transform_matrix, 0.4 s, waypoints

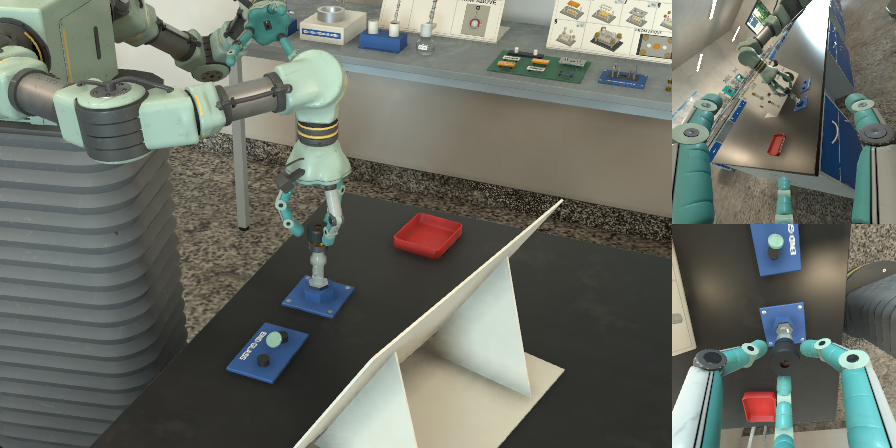R 586 -283 131, 0 0 -100, -61 79 0, 44, tips 0 -30 147, 26 15 146, -26 15 146. L 415 154 265, 30 -94 -19, -93 -24 -27, 142, tips 0 82 147, 71 -41 147, -71 -41 147. Base. Camera 794 -1396 785, -14 86 -50, 99 16 0
right matrix: -0.790 -0.613 -0.001 0.586 -0.613 0.790 0.001 -0.283 0.000 0.002 -1.000 0.131; gripper: 0.044; thumb: 0.000 -0.030 0.147; index: 0.026 0.015 0.146; middle: -0.026 0.015 0.146
left matrix: -0.202 -0.933 0.297 0.415 -0.259 -0.241 -0.935 0.154 0.944 -0.266 -0.193 0.265; gripper: 0.142; thumb: 0.000 0.082 0.147; index: 0.071 -0.041 0.147; middle: -0.071 -0.041 0.147
base: 0.000 0.000 0.000

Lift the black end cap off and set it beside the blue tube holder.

right matrix: -0.933 0.361 0.000 0.586 0.361 0.933 0.001 -0.282 0.001 0.001 -1.000 0.131
